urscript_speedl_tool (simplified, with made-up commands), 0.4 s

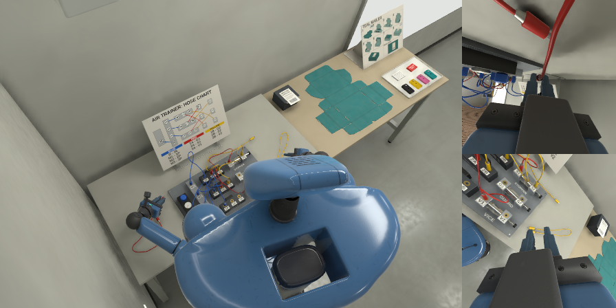R 320 1366 839, -47 74 48, 10 -49 86, 22. L -290 1526 683, 34 61 72, -90 -1 44, 12. Base. Camera 1586, 3 85 53, 100 -4 0

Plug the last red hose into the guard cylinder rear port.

right: speedl(in_tool([0.000, 0.000, 0.000, 0.00, 0.00, 0.00]), a=5)
right: rq_move(196)
left: speedl(in_tool([-0.193, -0.012, -0.202, -0.27, -0.51, 0.38]), a=5)
left: rq_move(254)
set_base([0.000, 0.000, 0.000])
